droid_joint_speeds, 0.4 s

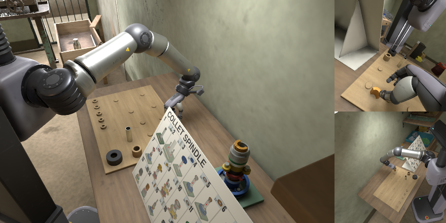R joints 110 17 -23 68 13 -84 -159, 385 -362 85, -26 -22 -94, -65 76 0, 13, tips 13 21 105, 13 57 106, 6 37 62, -8 34 55. Torso joints 845. Base. Camera -314 -621 730, 72 30 -62, 38 -93 -1

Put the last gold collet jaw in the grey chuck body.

[-0.19, 0.05, 0.08, -0.12, 0.01, 0.07, 0.01, 0.84, 0.000, 0.000, 0.000, 0.000, 0.000, 0.000, 0.000, 0.000, 0.000, 0.000, 0.000, 0.000, 0.000, 0.000, 0.000, 0.000]
